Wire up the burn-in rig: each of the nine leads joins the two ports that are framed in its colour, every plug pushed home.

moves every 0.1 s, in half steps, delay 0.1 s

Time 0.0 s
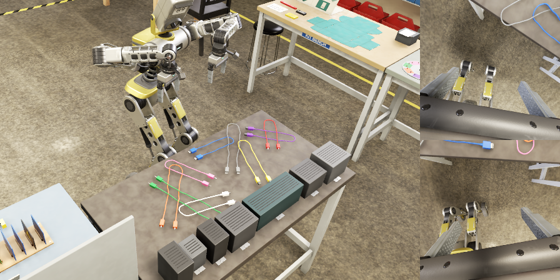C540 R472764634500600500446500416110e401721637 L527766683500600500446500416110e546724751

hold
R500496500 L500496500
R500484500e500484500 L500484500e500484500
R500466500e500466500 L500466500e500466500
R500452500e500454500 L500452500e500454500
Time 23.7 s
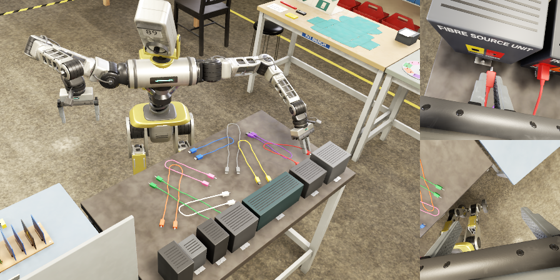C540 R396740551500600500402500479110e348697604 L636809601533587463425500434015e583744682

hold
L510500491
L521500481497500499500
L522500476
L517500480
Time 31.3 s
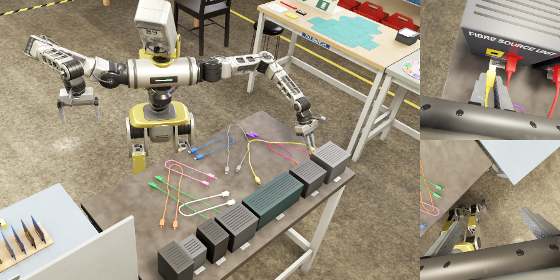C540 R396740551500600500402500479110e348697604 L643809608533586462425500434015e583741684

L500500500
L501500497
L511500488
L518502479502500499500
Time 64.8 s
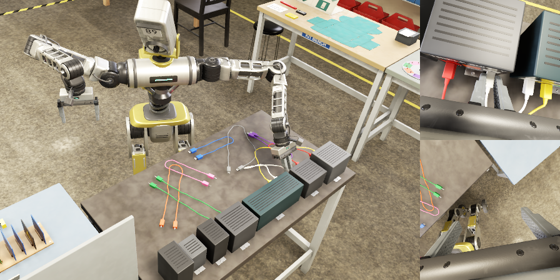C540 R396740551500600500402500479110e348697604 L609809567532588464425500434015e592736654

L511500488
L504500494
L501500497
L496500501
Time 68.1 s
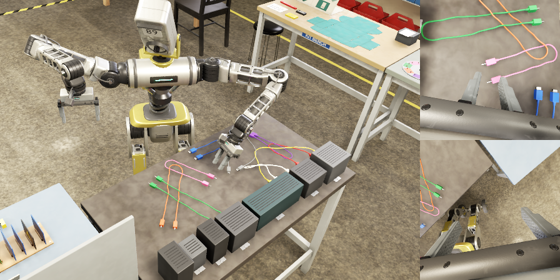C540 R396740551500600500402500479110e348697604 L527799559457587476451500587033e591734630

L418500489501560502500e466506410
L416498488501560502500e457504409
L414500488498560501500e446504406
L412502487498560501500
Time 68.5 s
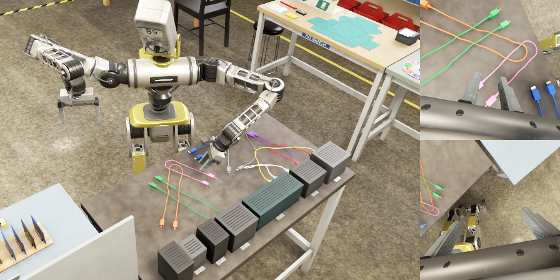C540 R396740551500600500402500479110e348697604 L509799557450586497493499600033e583734611

L407508486500558500500
L403514486500556500500
L403524486498552501500
L408534490498546501500e404524432
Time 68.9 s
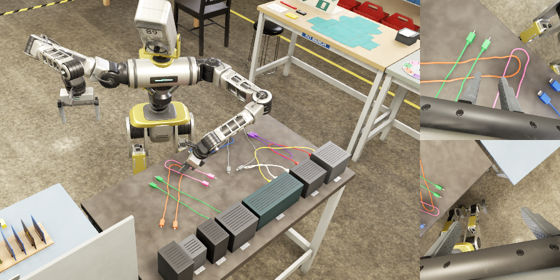C540 R396740551500600500402500479110e348697604 L490801554453586519536499593033e568737591

L425540495500534500500
L446538501500522500500
L470528504498510501500
L489514504
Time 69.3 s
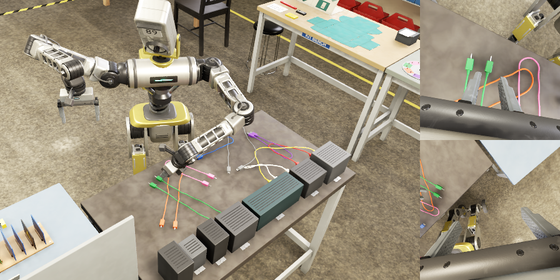C540 R396741551500600500402500479110e348697604 L473808553460586531559499581033e550743580

hold
L502500499500500500500
hold
hold
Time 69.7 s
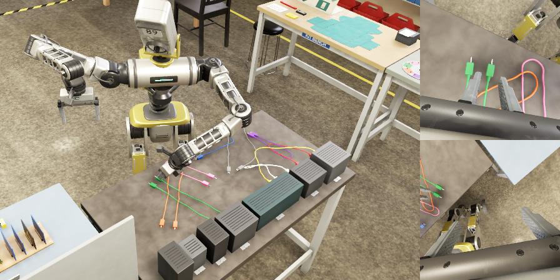C540 R396740551500600500402500479110e348697604 L472810553460586530560500580033e549744580

L494520506
L487538513
L486542515
L487534511
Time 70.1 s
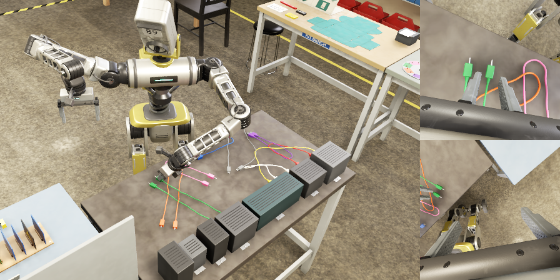C540 R396740551500600500402500479110e348697604 L471814555460586531560500580033e548747580

L490526508e488506496
L491518505e493502498
hold
L499502503
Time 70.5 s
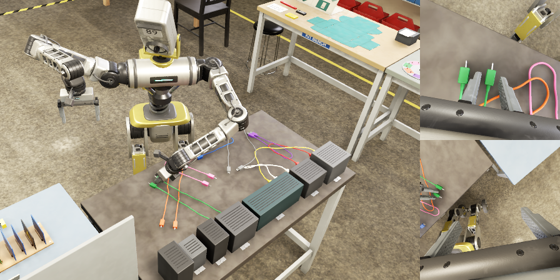C540 R396741551500600500402500479110e348697604 L468820556460586530560500580033e546749579

hold
L502500499500500500467
hold
L500500500
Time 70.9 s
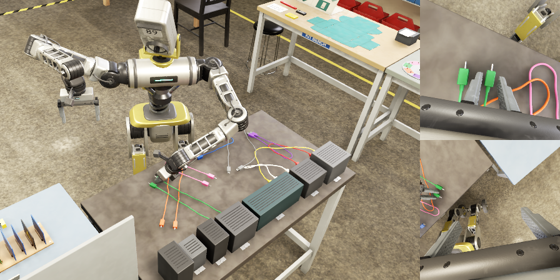C540 R396740551500600500402500479110e348697604 L468820557460586530560500580015e546749579

hold
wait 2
L504476499500498500500
L510450499500494500500
L531432498500476500500
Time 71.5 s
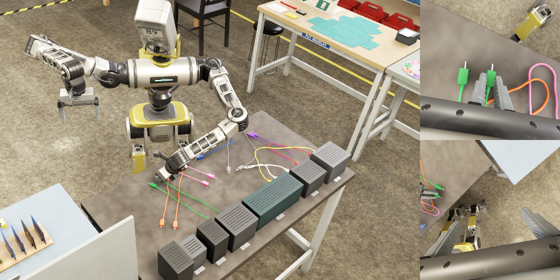C540 R396741551500600500402500479110e348697604 L468819557460586530560500580015e547748579

L550430498500458500500e576448534
L567440499500446500500e590448550
L575454498500442500500e587460560
L577470498500440500500e581468566
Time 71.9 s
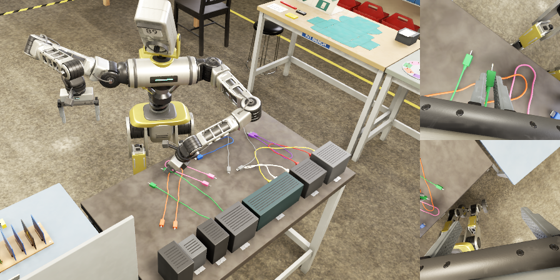C540 R396741551500600500402500479110e348697604 L480804556452587515531501595015e566737589

L577480496502438499500e571472569
L575488497503436501500e560476569
L573494497500436500500
L571496498500436500500
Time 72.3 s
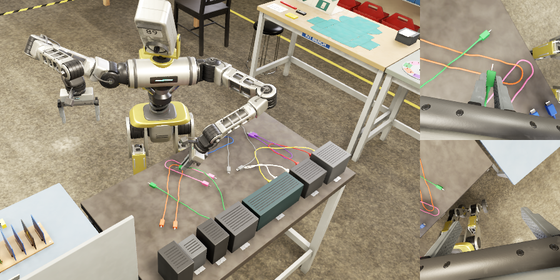C540 R396741551500600500402500479110e348697604 L494800556450586496491500600015e577732600

L569498498500436500500
L566500497500436500500
L566500497500436500500
L566500497500436500500
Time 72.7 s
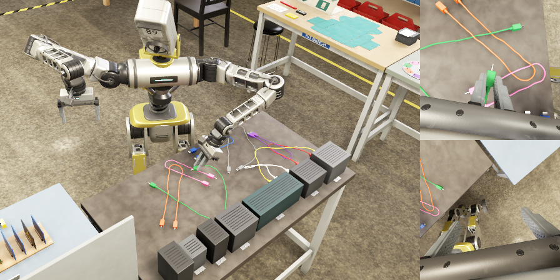C540 R396740551500600500402500479110e348697604 L509799555457586473447501585015e585730614

L566500497502436499500
L566500497502434499500e514502537
L566500497500434500500e510502530
L568500497500434500500
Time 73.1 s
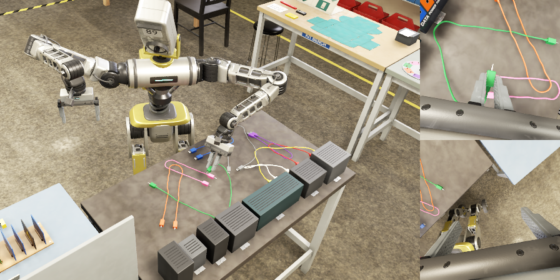C540 R396741551500600500402500479110e348697604 L525799554477586455411501546015e590731626

L570500496500436500500
L570502496500436500500
L573502497500436500500
L577502498500436500500
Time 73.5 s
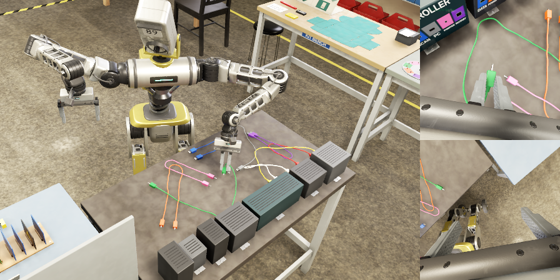C540 R396740551500600500402500479110e348697604 L540799554500586450400500501015e591733629

L581504497500436500500
L585508495500436500500e497498499
L589514496500440500500e499498498
L590522492500448500500e501504496
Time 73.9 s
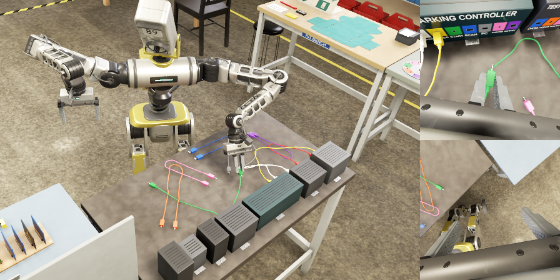C540 R396740551500600500402500479110e348697604 L555800553520586454408500461015e591734630

L587534488500458500500e499508496
L568536482499474498500
L544534479
L521520487
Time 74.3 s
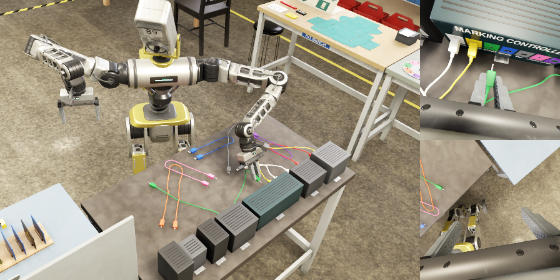C540 R396740551500600500402500479110e348697604 L574807550534586462425501434015e590735628

hold
hold
hold
L511502488499500503500
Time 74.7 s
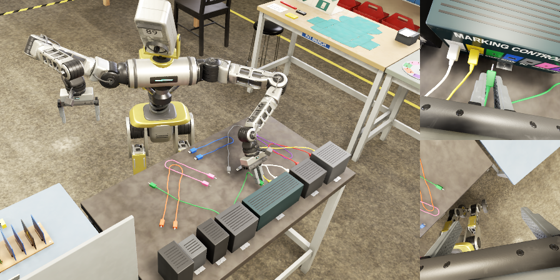C540 R396740551500600500402500479110e348697604 L575809549534586462425501434015e590736628

L520502479499500504500
L522502476
L517500480
L515500482
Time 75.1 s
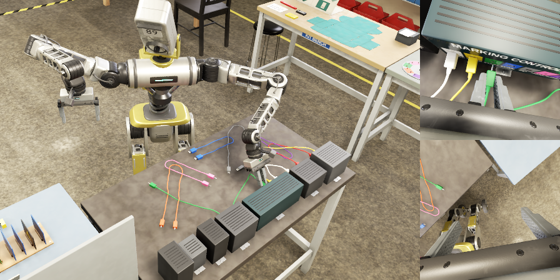C540 R396740551500600500402500479110e348697604 L579809545532587462425499434015e590736627

L518500479
L518500477
L518500477
L519500475
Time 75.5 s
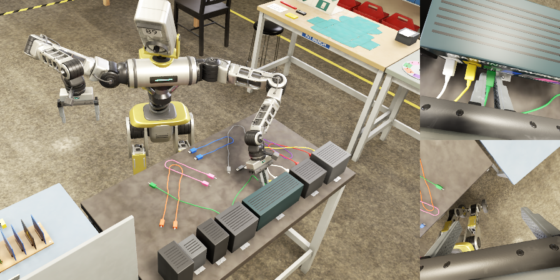C540 R395740551500600500402500479110e348697604 L581809543531588464425499434015e590736625

L518500477
L512500486
L507500489
L503500495
